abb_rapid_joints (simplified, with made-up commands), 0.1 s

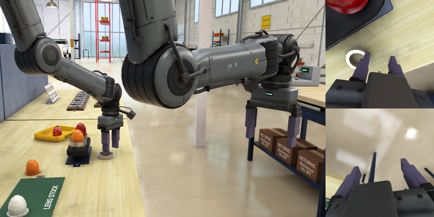R joints 7 0 4 94 -1 -102 -3, 475 -271 198, 0 0 -100, 0 -100 0, 94. L joints 13 -2 17 61 18 -73 70, 459 351 28, -1 0 -100, 97 24 -1, 44. Torso joints 704. Base. Camera -237 -601 407, 70 68 -19, 70 -71 2
T_ROB_R: MoveAbsJ [7.4,0.3,3.6,94.2,-0.9,-101.6,-2.7], v10, fine, tool0;
T_ROB_R: g_MoveTo 94.0;
T_ROB_L: MoveAbsJ [13.2,-1.6,17.4,60.6,18.4,-72.7,69.9], v10, fine, tool0;
T_ROB_L: g_MoveTo 44.4;
Set_torso [704.0];
Set_base [0.0,0.0,0.0];

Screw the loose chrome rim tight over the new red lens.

T_ROB_R: MoveAbsJ [7.4,0.3,3.6,94.3,-0.9,-101.7,-2.7], v20, fine, tool0;
T_ROB_L: MoveAbsJ [12.1,-2.0,16.8,63.9,19.7,-73.9,70.1], v150, fine, tool0;
T_ROB_L: g_MoveTo 78.4;
Set_base [-0.1,0.0,0.0];
